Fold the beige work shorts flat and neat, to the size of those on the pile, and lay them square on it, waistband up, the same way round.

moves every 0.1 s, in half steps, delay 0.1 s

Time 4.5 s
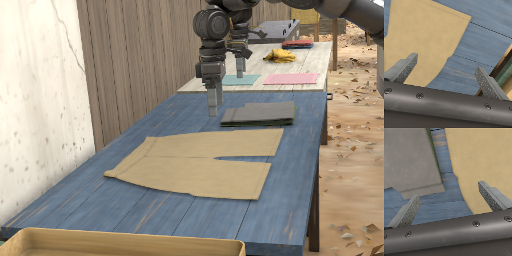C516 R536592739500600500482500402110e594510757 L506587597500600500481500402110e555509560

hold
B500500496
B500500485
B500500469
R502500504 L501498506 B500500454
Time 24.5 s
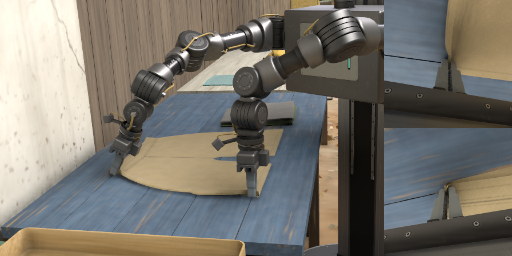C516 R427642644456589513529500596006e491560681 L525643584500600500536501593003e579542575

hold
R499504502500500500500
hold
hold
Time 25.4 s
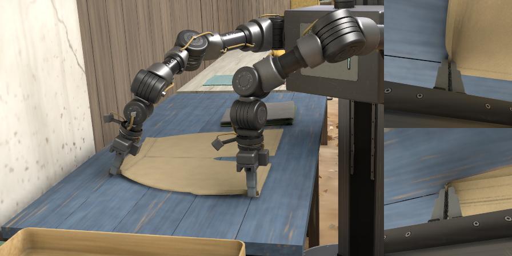C516 R427641644456589513529501596004e491559681 L525643585500600500536500593003e578542575

R501482506496500502500 L503476507502498497500
R503476507496500502500 L502470508
R502470511494500501500 L502464511502498497500
R503468514494500501500 L504456517502500497500
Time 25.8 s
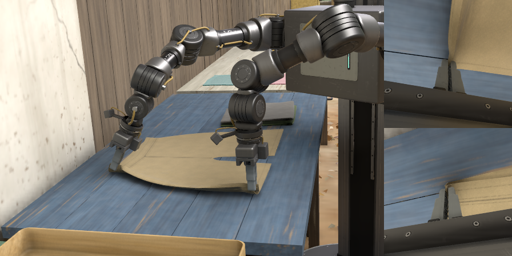C516 R428638645455589510529504596004e488555686 L525638586502600501535498594003e579540576

R504462517493500503500 L504448519503500495500
R506458520495500504500 L505442525
R506452523495500504500 L506436530502498494500
R508450529493500503500 L509430534502498494500
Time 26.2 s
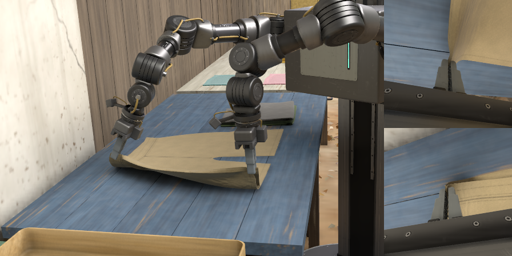C516 R429630648453588507529508595004e484548694 L526627590505600503534495594003e579533577

R509450534493500503500 L509428541503498495500
R509448537493502503500 L510424547503498495500
R512448541493502503500 L514422552503500495500
R513450546493500503500e489458569 L513420556503500495500
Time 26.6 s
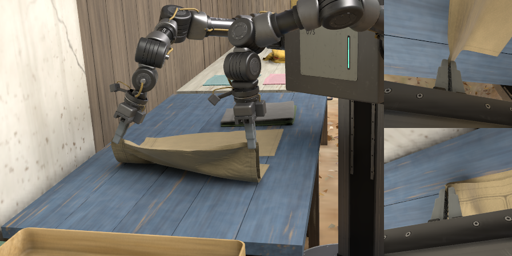C516 R430620655451587503529513595004e480540706 L528612599509600505533493594003e580524581

R513454549493500503500 L515424562502498494500
R514456552493500503500 L515428565503498492500e505440544
R513460554493500503500e499460568 L518430569e507438548
R515466555493500503500e502460566 L516434570503500495500e509446544
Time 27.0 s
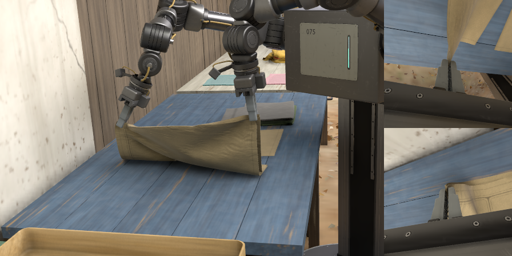C516 R433610665449586499528518594004e478532720 L531597611513599507532490594003e581513588

R517472554495500504500 L520442572503498495500
R517478554495502504500 L518448571504498493500
R514484552493502503500 L516456570
R512490551493500503500 L516462570503500495500e505466539
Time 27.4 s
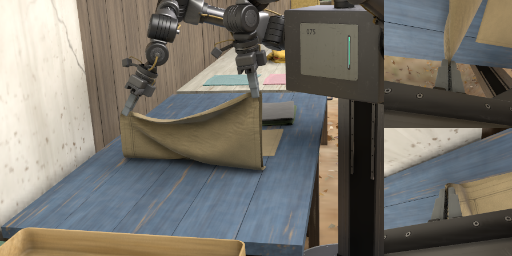C516 R437604678446584495529524593004e479526738 L536584628516598509530487594003e583502597

R513496549494500501500 L519468567503500495500e505468539
R514498548494500501500 L518472564e501478532
R512502544494500501500 L517480559502500497500
R511506538494500501500 L515486555502498497500
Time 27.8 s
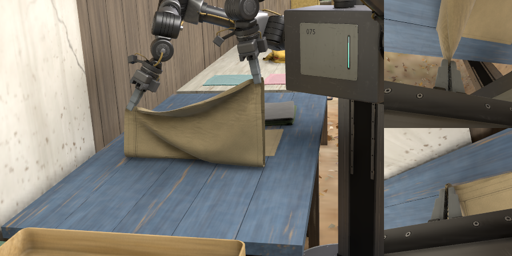C516 R440604686446583492528528592004e479527747 L539579639518598510530485594003e584498603

R509508534494500501500 L513490549502498497500
R508506532494500501500 L514492545502500497500
R509506527496500500500 L513494539502500497500
R507506522496500500500 L510498533
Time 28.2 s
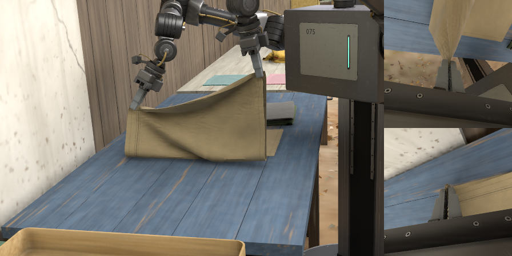C516 R442605693445583489528531591004e480530757 L542577649521597511529483594003e583497607

R502506511 L507500519501500498500
hold
R500500500
hold
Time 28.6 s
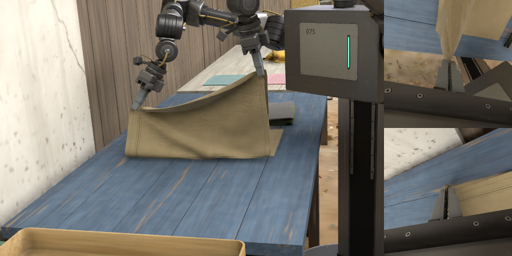C516 R442606695445583487528532590004e481531762 L543577653522597511529483594003e582498608

hold
hold
R500500500
L500500500
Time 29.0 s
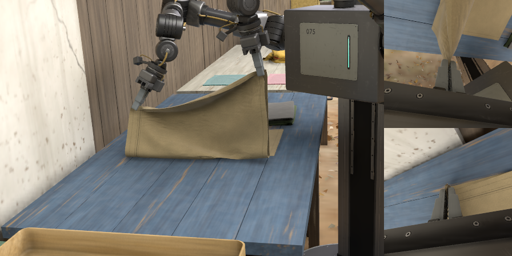C516 R442606695445583487528532590004e481531762 L543577653522597511529483594003e582498608

hold
hold
hold
hold
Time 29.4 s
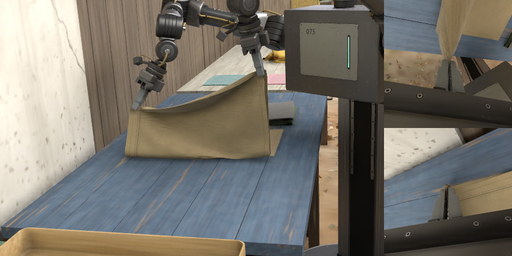C516 R442606695445583487528532590004e481531762 L543577653521597511529482594003e582498608

hold
hold
hold
hold
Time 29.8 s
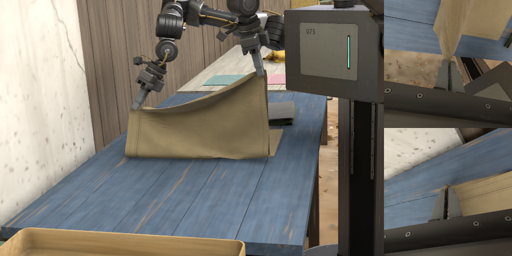C516 R442606695445583487528532590004e481531762 L543577653522597511529482594003e582498608

hold
hold
hold
hold
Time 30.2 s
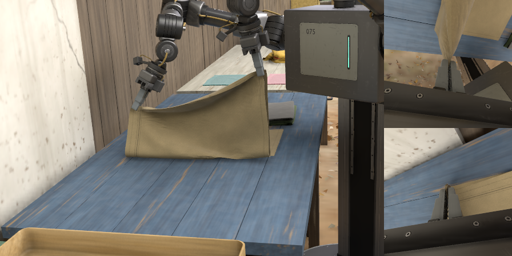C516 R442606695445583487528532590004e481531762 L543577653522597511529482594003e582498608

hold
hold
hold
hold
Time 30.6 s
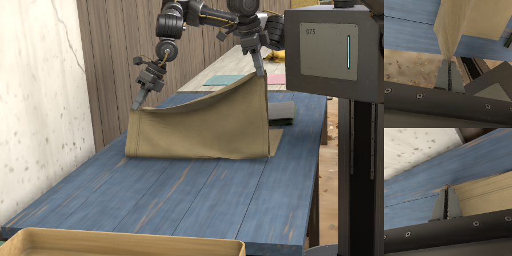C516 R442606695445583487528532590004e481531762 L543577653522597511529482594003e582498608

hold
hold
hold
hold
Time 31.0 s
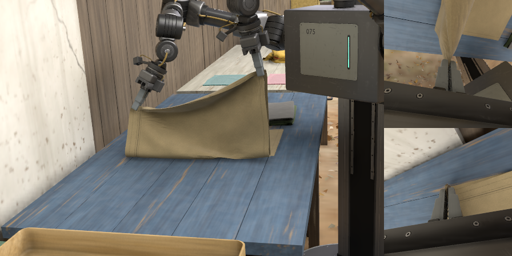C516 R442606695445583487528532590004e481531762 L543577653522597511529482594003e582498608

R499500497499498502500 L501498498
R500500496 B500500498
R500498496 L502500497500498500500 B500500497
R500498496 B500500495
